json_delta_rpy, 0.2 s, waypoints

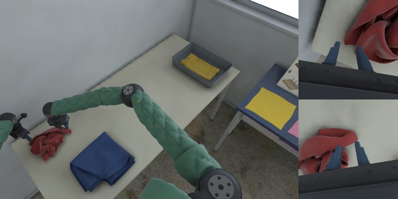R 919 119 66, -1 0 -100, -49 -87 0, 31. L 976 332 78, -1 0 -100, -89 -46 1, 39. Base. Camera 95 22 1219, 48 -33 -81, -57 -82 -1

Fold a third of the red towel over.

{"right": {"position": {"x": 0.4, "y": 0.3, "z": -2.6}, "rotation": {"roll": 0.0, "pitch": -0.1, "yaw": 0.0}}, "left": {"position": {"x": 0.2, "y": 0.6, "z": -4.0}, "rotation": {"roll": 0.1, "pitch": -0.2, "yaw": -0.2}}, "base": {"forward": -0.2, "left": 0.6, "turn_left": 0.0}}
